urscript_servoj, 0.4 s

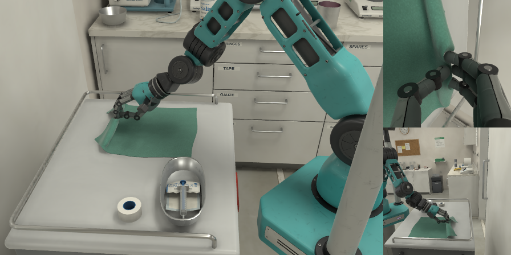R joints -11 40 114 -28 -20 -31, 574 251 964, 57 56 -60, 43 42 80, 0, tips 0 -4 120, 19 4 121, 0 11 123, -19 5 121. Camera -222 696 1533, 62 -54 -57, -66 -75 0
servoj([-0.2006, 0.7024, 1.9834, -0.4844, -0.3409, -0.5426])
rq_move(255)
set_thumb([0.000, -0.004, 0.120])
set_index([0.019, 0.004, 0.121])
set_middle([0.000, 0.011, 0.123])
set_ring([-0.019, 0.005, 0.121])

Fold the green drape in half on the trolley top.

servoj([-0.1386, 0.7101, 2.0866, -0.6118, -0.4743, -0.6781])
set_thumb([0.000, -0.002, 0.119])
set_index([0.019, 0.005, 0.122])
set_middle([0.000, 0.008, 0.123])
set_ring([-0.019, 0.006, 0.122])
